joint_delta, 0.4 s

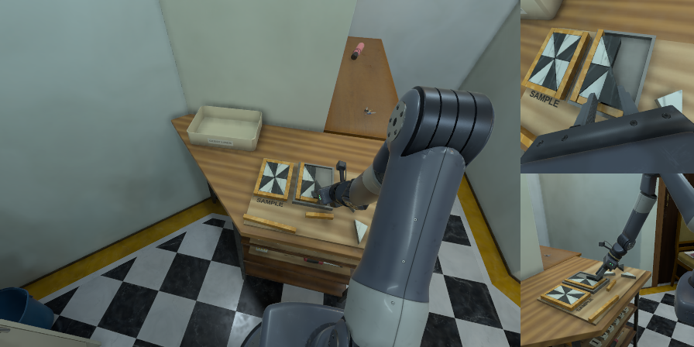R joints 5 47 106 -69 -22 -140, 553 36 64, 56 31 -77, 48 -88 0, 39. Torso joints 528. Base. Camera 18 166 750, 65 11 -76, 16 -99 0

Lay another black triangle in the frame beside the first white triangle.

R497515502542494457489 B500500500
